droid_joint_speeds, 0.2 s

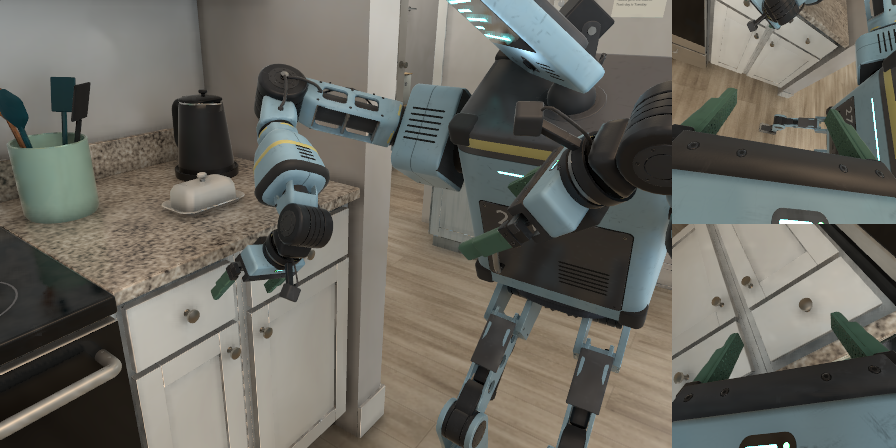R joints -30 128 36 119 -113 89 -9, 458 -435 846, 11 -65 -75, 95 -15 26, 110. L joints 109 25 -46 94 -62 90 -9, 463 24 1111, -30 -74 -61, -93 7 37, 110. Torso joints 357. Camera 1008 211 1328, -73 -57 -39, -62 79 1

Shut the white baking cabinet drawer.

done
